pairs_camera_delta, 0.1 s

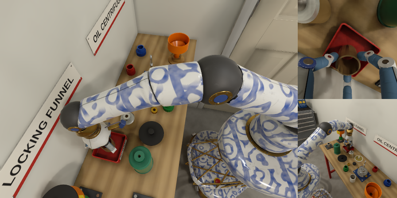R -166 168 610, 5 50 86, -17 86 -49, 45, tips 0 -30 146, 27 15 146, -26 15 146. Base. Camera 665, -6 -50 -86

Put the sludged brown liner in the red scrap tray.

position x=+0 y=+2 z=+4 grip=-15 thumb thumb_x=+0 thumb_y=+6 thumb_z=-2 index index_x=-6 index_y=-3 index_z=-2 middle middle_x=+6 middle_y=-4 middle_z=-2 | base forward=+0 left=+0 turn_left=+0.0
